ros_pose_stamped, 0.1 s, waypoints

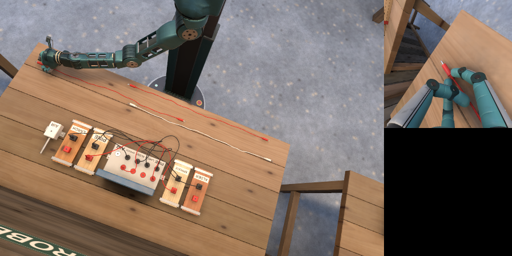R 323 -663 19, 13 -68 -72, -13 71 -69, 24, tips 0 29 107, 14 8 152, -14 8 152. Base. Camera 728 119 1194, -31 5 -95, -34 93 16
pose: {position: {x: 0.3227, y: -0.6628, z: 0.0189}, orientation: {x: -0.085, y: 0.924, z: -0.370, w: 0.034}}
gripper: {position: 0.0243}
thumb: {thumb_x: 0.0000, thumb_y: 0.0294, thumb_z: 0.1067}
index: {index_x: 0.0136, index_y: 0.0079, index_z: 0.1525}
middle: {middle_x: -0.0140, middle_y: 0.0081, middle_z: 0.1523}
base: {forward: 0.0000, left: 0.0000, turn_left: 0.000}

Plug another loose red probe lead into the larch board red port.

pose: {position: {x: 0.3228, y: -0.6631, z: 0.0134}, orientation: {x: -0.084, y: 0.923, z: -0.375, w: 0.040}}
gripper: {position: 0.0237}
thumb: {thumb_x: 0.0000, thumb_y: 0.0295, thumb_z: 0.1066}
index: {index_x: 0.0140, index_y: 0.0078, index_z: 0.1527}
middle: {middle_x: -0.0139, middle_y: 0.0083, middle_z: 0.1524}
